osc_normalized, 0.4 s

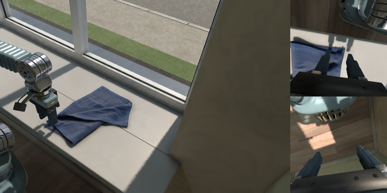R 377 62 811, 0 0 -100, 0 100 0, 94. L 174 377 713, 0 0 -100, -99 -14 0, 44. Camera 728 159 1311, -43 63 -65, 76 64 13

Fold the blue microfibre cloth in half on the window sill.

[0.000, 0.000, 0.000, 0.000, 0.000, 0.000, -1.00, 0.245, 0.244, 0.296, -0.005, 0.000, -0.297, -0.69]
